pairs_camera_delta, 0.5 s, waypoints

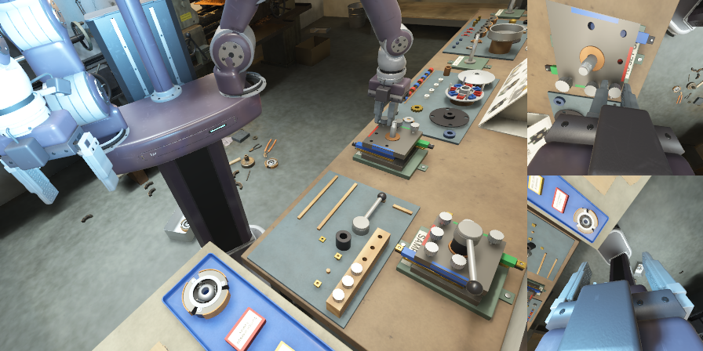R -298 18 478, 16 73 67, -98 20 2, 94. L 353 -166 862, 16 73 67, -75 -36 56, 26. Base. Camera 613, -16 -73 -67

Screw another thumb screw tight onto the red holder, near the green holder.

R: position x=+0 y=+0 z=+0 rotation rx=+0.1 ry=+0.0 rz=+0.0 | L: position x=+0 y=+0 z=+0 rotation rx=-10.0 ry=-47.4 rz=-43.8 | base forward=+0 left=+0 turn_left=+0.0
